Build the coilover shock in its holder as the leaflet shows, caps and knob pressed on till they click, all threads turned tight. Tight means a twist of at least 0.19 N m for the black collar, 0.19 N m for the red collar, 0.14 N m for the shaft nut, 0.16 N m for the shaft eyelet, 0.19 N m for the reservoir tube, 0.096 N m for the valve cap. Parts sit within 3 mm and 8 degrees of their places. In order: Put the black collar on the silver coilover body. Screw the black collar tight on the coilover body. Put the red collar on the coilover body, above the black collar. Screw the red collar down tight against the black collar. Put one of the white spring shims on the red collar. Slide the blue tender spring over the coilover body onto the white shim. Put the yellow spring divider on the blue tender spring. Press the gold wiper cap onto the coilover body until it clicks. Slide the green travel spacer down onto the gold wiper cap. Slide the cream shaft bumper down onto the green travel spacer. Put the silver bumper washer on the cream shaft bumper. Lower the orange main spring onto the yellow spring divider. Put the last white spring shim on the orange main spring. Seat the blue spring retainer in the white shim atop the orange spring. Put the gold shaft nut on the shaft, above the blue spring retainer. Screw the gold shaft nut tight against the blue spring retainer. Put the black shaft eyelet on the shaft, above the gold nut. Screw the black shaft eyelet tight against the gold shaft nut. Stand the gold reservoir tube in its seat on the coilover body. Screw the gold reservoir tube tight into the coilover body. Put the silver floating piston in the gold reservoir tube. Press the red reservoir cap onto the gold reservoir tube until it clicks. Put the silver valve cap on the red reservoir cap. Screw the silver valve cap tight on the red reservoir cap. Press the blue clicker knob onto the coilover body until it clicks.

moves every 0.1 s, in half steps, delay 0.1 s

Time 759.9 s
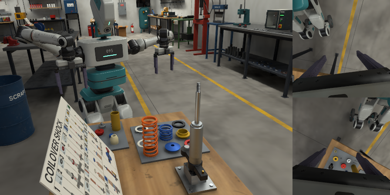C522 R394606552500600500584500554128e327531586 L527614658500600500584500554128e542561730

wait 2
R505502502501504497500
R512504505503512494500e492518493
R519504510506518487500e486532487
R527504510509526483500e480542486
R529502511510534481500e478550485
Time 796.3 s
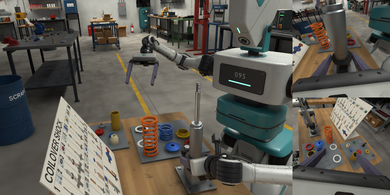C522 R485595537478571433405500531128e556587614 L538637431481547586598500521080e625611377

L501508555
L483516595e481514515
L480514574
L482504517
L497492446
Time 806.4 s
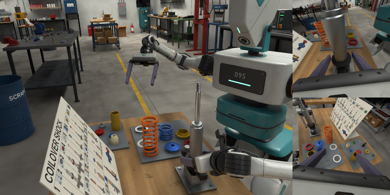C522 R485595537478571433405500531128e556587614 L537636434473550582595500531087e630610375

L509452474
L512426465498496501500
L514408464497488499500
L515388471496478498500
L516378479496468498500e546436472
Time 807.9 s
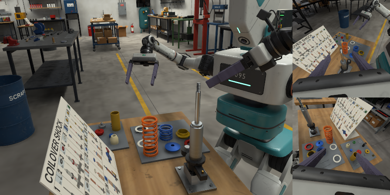C522 R485595537478571433405500531128e556587614 L551553426439562549563500578090e638564365

L524488562495534496500
L528510578495546496500
L527530588496554498500
L525546592496556498500e441518513
L520560588496548498500
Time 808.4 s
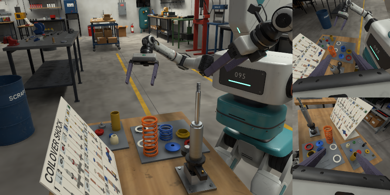C522 R485595537478571433405500531128e556587614 L557558446465566566589501546090e624565368

L515570579496538498500
L507580569498526497500
L499590563499514498500
L489602554498502501500
L484612546497492499500
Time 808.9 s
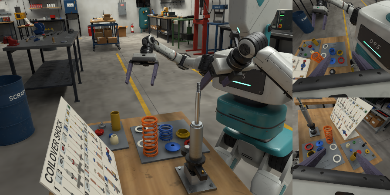C522 R485595537478571433405500531128e556587614 L557584466480569570596500528090e614575371

L479618540497484499500
L475620537498480501500
L474622535500478500500
L474622535499478498500
L474622535497478499500
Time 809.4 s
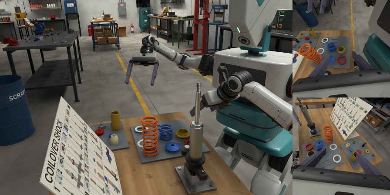C522 R485595537478571433405500531128e556587614 L551618477469570564590500544090e613590374

L476620534497480499500
L477610532498484501500e489558525
L479596528498488501500e491552526
L484574521e494542522
L489550513
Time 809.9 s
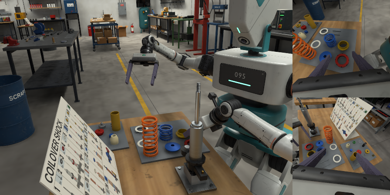C522 R485595537478571433405500531128e556587614 L546643485463571560585500553090e610605381

L491526505
hold
hold
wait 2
L499520498
L498538497
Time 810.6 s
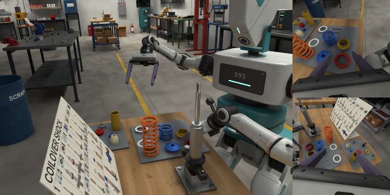C522 R485595537478570433405500531128e556587614 L545647485462571559585500553090e610607382

L499542498
L500534500
L502520499
hold
hold
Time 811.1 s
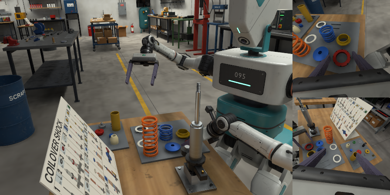C522 R485595537478571433405500531128e556587614 L545654485462571559585500553090e613611383

L498500501500500500474
hold
L500500500
hold
hold
hold
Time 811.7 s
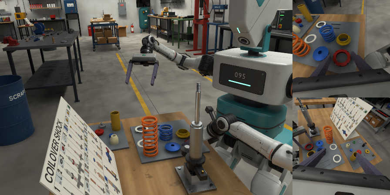C522 R485595537478571433405500531128e556587614 L545654485462571560585500553073e612611383

hold
hold
L500476500500500500490
L499448498
L500420496500498500500
L500400491500496500500e478446485
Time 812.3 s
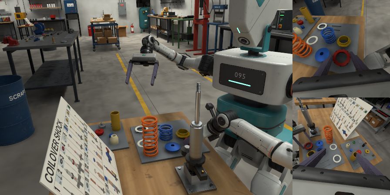C522 R485595537478571433405500531128e556587614 L545644485462571559584500554073e610607381

L497386486500494500500e477432483
L496378481500494500500e479428484
L495376480500494500500e481426488
L495376480502492499500e485426490
L495376480502492499500
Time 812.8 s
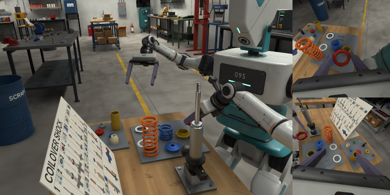C522 R485595537478570433405500531128e556587614 L544611479458571557580500559073e605587378

L497376479500492500500
L496376477501492502500
L494378473501490502500
L493386463500488500500
L490392450500486500500
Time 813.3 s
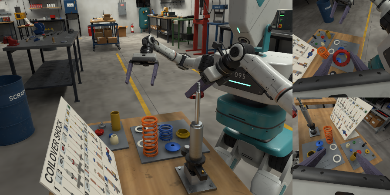C522 R485595537478571433405500531128e556587614 L543580473454571553576500566073e604566377

L488398433500484500500
L487406420500482500500
L486422411501482502500
L486440407499484503500
L484468403498490501500
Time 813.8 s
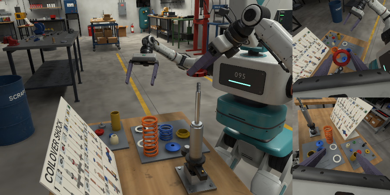C522 R485595537478570433405500531128e556587614 L540555452446571546565500576073e612556375

L483492406500494500500
L488510422
L493520444
L495540471
L496564489
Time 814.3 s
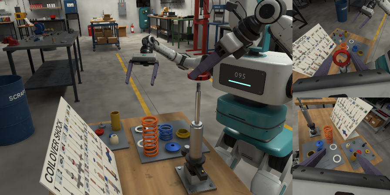C522 R485595537478570433405500531128e556587614 L537556432444570544562500579073e618563370

L498590497
L499606498
L502606499
L503594501
L501572502
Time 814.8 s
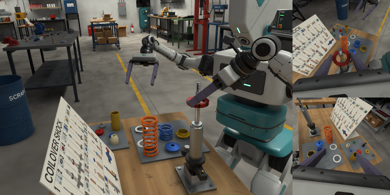C522 R485595537478571433405500531128e556587614 L537584431444570544562500579073e627579367

L500550500
L500526500
hold
hold
hold
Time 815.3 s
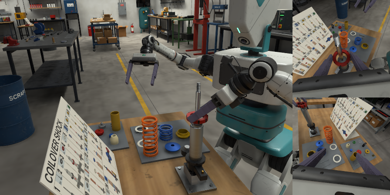C522 R485595537478571433405500531128e556587614 L537591431444571544562500579073e629582367

hold
L501516497
L501534497
L502542499
L500544500
L500560500
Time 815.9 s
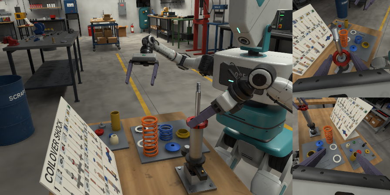C522 R485595537478571433405500531128e556587614 L537598431444571544562500579073e632587367

L500578500e524528502
L500592500
L500596500
L502582499
L502562499
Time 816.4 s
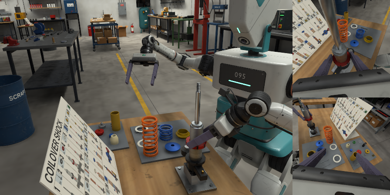C522 R485595537478571433405500531128e556587614 L537621431444571544562500579073e639596368

L500542500
L500528500
L500512500
hold
hold
